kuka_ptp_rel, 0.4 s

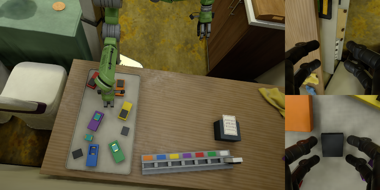R joints 67 -48 80 69 45 -127 41, 200 -475 31, 0 0 -100, 47 -88 0, 47, tips 18 -31 146, 18 31 146, -18 31 146, -18 -31 146. L joints -1 -25 86 60 58 -120 -20, 547 114 190, 37 -31 -88, -31 85 -43, 42, tips 19 29 147, 18 -29 147, -18 -28 147, -18 29 147. Torso joints 726. Base. Camera 440 -746 981, -7 38 -92, 90 42 10

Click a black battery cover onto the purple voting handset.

R: PTP_REL {A1 -0.05, A2 0.97, A3 -1.94, A4 -0.43, A5 -1.37, A6 2.24, A7 -1.32}
R: GRIP(37.0)
R: SET_thumb({thumb_x 0.0, thumb_y 1.8, thumb_z 0.5})
R: SET_index({index_x 0.0, index_y -3.4, index_z -0.1})
R: SET_middle({middle_x 0.0, middle_y -3.7, middle_z -0.1})
R: SET_ring({ring_x 0.0, ring_y 3.4, ring_z -0.1})
L: GRIP(42.5)
